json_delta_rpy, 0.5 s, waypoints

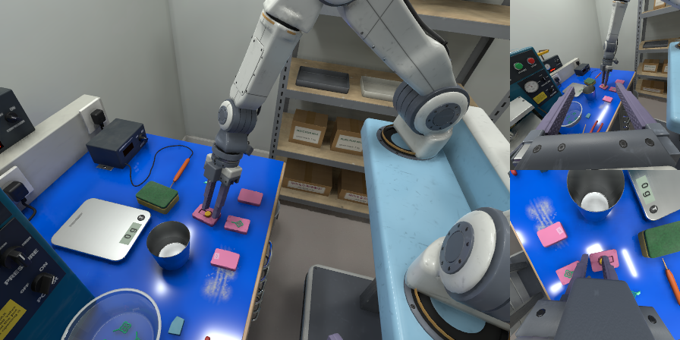R 696 -4 816, 17 31 -94, 87 -50 -1, 26. L 494 327 1081, 57 -79 -23, -82 -55 -13, 80. Camera 533 380 1344, 12 -72 -69, -97 -23 7

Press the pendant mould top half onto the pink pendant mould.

{"right": {"position": {"x": -27.1, "y": 33.9, "z": 0.5}, "rotation": {"roll": -4.0, "pitch": -1.8, "yaw": -24.5}, "grip": 0.54}, "left": {"position": {"x": -0.2, "y": 0.0, "z": 0.2}}}
